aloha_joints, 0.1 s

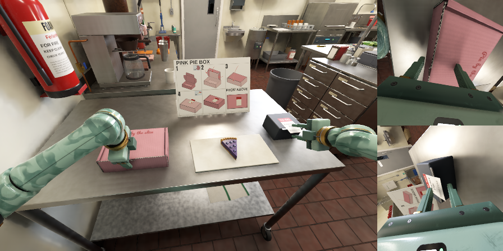R joints 55 77 -68 90 62 -21 -55, 580 -500 978, 83 5 -56, -56 -2 -83, 36. L joints 57 35 -54 108 87 -122 9, 513 183 967, 33 2 -94, 94 4 33, 74. Torso joints 362. Base. Head -5 40. Camera 142 -7 1409, 76 -6 -64, -8 -100 0
[0.996, 0.613, -0.950, 1.883, 1.523, -2.124, 0.155, 0.67, 0.963, 1.350, -1.192, 1.571, 1.080, -0.363, -0.968, 0.33, 0.362, 0.000, 0.000, 0.000, -0.079, 0.699]

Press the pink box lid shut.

[0.993, 0.610, -0.951, 1.873, 1.519, -2.119, 0.147, 0.67, 0.965, 1.348, -1.192, 1.569, 1.082, -0.365, -0.970, 0.33, 0.362, 0.000, 0.000, 0.000, -0.078, 0.699]
